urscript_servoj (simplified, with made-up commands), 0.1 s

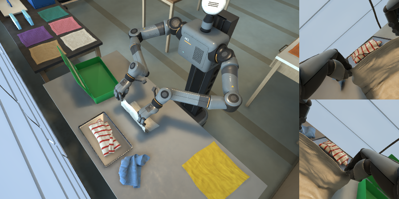R joints 63 48 -67 103 30 -68 75, 676 -68 150, 21 1 -98, 98 3 21, 0, tips 13 42 123, 24 48 124, 6 52 127, -13 48 121. L joints 58 60 -62 107 35 -61 66, 675 141 155, 20 -2 -98, -98 8 -20, 0, tips 13 -43 123, 24 -49 124, 6 -51 127, -13 -48 120. Torso joints 631. Base. Camera 1023 589 1106, -40 -45 -80, -77 64 3
right: servoj([1.1069, 0.8433, -1.1760, 1.7954, 0.5180, -1.1892, 1.3083])
right: rq_move(255)
right: set_thumb([0.013, 0.042, 0.123])
right: set_index([0.024, 0.048, 0.124])
right: set_middle([0.006, 0.052, 0.127])
right: set_ring([-0.013, 0.048, 0.121])
left: servoj([1.0116, 1.0408, -1.0857, 1.8756, 0.6116, -1.0564, 1.1538])
left: rq_move(255)
left: set_thumb([0.013, -0.043, 0.123])
left: set_index([0.024, -0.049, 0.124])
left: set_middle([0.006, -0.051, 0.127])
left: set_ring([-0.013, -0.048, 0.120])
set_torso([0.631])
set_base([0.000, 0.000, 0.0000])

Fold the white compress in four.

right: servoj([1.1020, 0.8062, -1.1890, 1.7143, 0.4991, -1.1399, 1.2962])
right: set_thumb([0.022, 0.077, 0.103])
right: set_index([0.022, 0.027, 0.113])
right: set_middle([0.006, 0.036, 0.118])
left: servoj([1.0114, 0.9928, -1.1003, 1.7949, 0.5907, -1.0197, 1.1409])
left: set_thumb([0.022, -0.079, 0.103])
left: set_index([0.022, -0.025, 0.112])
left: set_middle([0.006, -0.036, 0.118])
left: set_ring([-0.012, -0.049, 0.120])
